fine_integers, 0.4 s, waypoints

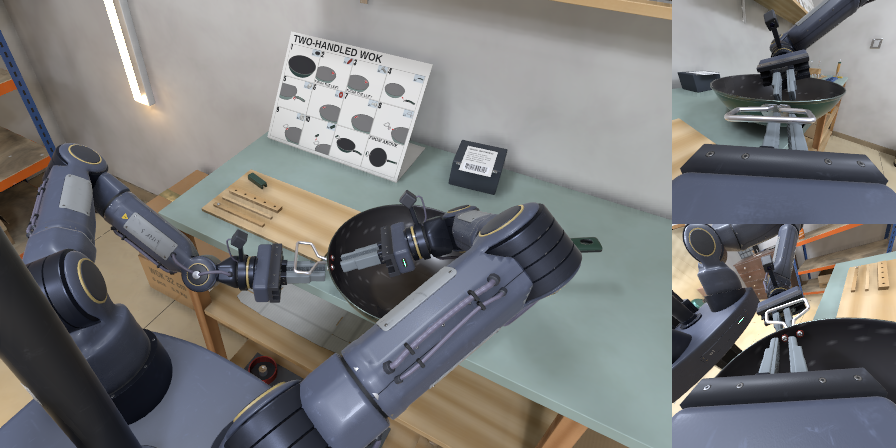R 444 -59 93, -51 78 -35, 86 44 -26, 13. L 415 -12 66, 52 -85 0, -85 -52 -4, 10. Base. Camera -97 -351 746, 64 38 -67, 51 -86 0
44403,-5865,9261,-11643,-15756,-4720,1300,41466,-1152,6587,15984,-9332,16246,1022,0,0,0

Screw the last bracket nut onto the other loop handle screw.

45397,-5552,9241,-7820,-18677,-8216,1300,38630,3585,6433,16164,-9194,15808,1021,2,14,1
